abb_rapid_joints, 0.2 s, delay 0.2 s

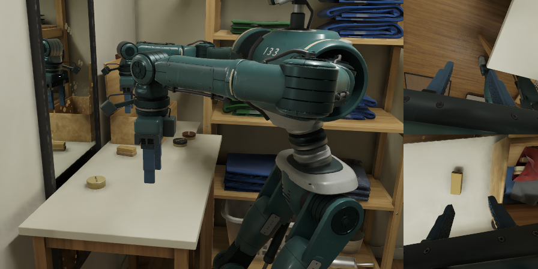R joints 69 74 -65 88 83 -95 24, 445 -475 170, -1 -1 -100, -19 -98 1, 60. L joints 103 56 -99 107 -82 89 -147, 441 258 217, 0 -1 -100, -30 -95 1, 60. Torso joints 409. Base. Camera 527 1046 542, -22 -93 -30, -97 22 2
T_ROB_R: MoveAbsJ [69.1,73.7,-64.8,88.5,83.5,-95.5,24.1], vmax, fine, tool0;
T_ROB_R: g_MoveTo 59.8;
T_ROB_L: MoveAbsJ [103.4,56.5,-99.3,107.1,-82.0,89.4,-147.5], vmax, fine, tool0;
T_ROB_L: g_MoveTo 59.6;
Set_torso [408.7];
Set_base [0.0,0.0,0.0];

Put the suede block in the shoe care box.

T_ROB_R: MoveAbsJ [63.8,69.3,-66.3,88.0,81.0,-89.1,42.1], vmax, fine, tool0;
T_ROB_R: g_MoveTo 55.8;
